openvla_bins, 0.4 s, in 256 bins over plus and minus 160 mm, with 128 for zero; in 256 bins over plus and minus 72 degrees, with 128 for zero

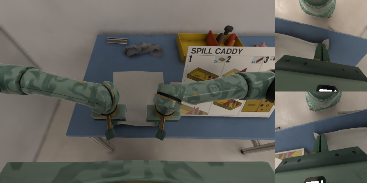R 87 130 519, 0 55 84, -100 -1 1, 2. L -97 126 520, 0 53 84, -100 -2 1, 2. Base. Head 0 57. Camera 542, 0 -54 -84

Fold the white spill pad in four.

128 128 125 128 128 128 11 128 128 126 128 128 128 10 128 128 128 128 128
